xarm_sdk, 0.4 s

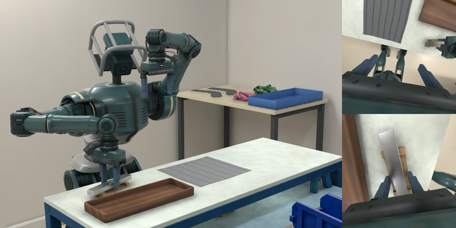R 413 -303 29, 0 -1 -100, -96 -27 1, 46. L 351 -34 303, 0 0 -100, 0 -100 0, 110. Base. Camera 1808 -1199 622, -75 63 -21, 65 76 -2
right.set_servo_cartesian([413.5, -303.2, 29.3, 179.7, -0.5, -74.6])
right.set_gripper_position(354)
left.set_servo_cartesian([350.8, -33.6, 302.9, 180.0, 0.0, 0.0])
left.set_gripper_position(850)
base.move(0.0, 0.0, 0.0)

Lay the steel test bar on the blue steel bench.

right.set_servo_cartesian([413.5, -303.4, 29.5, 179.7, -0.5, -74.6])
right.set_gripper_position(0)
base.move(-0.2, 0.1, 0.0)
